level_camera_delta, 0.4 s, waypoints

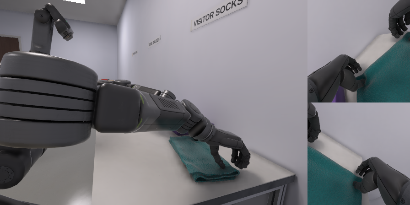R 242 257 426, 31 95 5, 94 -31 13, 25, tips 15 27 125, 21 67 126, 4 67 125, -13 66 121, -28 69 110. L 215 257 622, 31 95 -1, -95 31 2, 27, tips 16 -26 124, 21 -67 125, 4 -67 125, -12 -67 122, -28 -69 109. Base. Camera 1109, 1 18 98, 100 -4 0

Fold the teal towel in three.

R499492500499500501509t500493499i500505500m500505500r500506500l500506500 L499493500500500500511t499508500i500494500m500494500r500493500l500493500 B499500500
